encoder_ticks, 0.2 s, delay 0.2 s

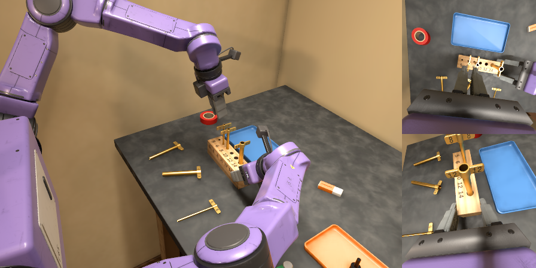R joints 101 11 63 62 141 57 -85, 595 86 43, -4 71 -70, 100 5 0, 50. L joints 150 22 27 92 119 69 15, 580 214 171, 26 2 -97, 6 -100 0, 13. Torso joints 665. Camera 220 -481 658, 32 74 -59, 91 -40 -1
3198,2171,2763,2756,3652,2696,1079,50,3758,2300,2353,3091,3405,2832,2217,13,665

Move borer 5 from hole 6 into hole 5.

3197,2170,2764,2754,3653,2697,1078,42,3686,2295,2350,3085,3390,2760,2261,13,665
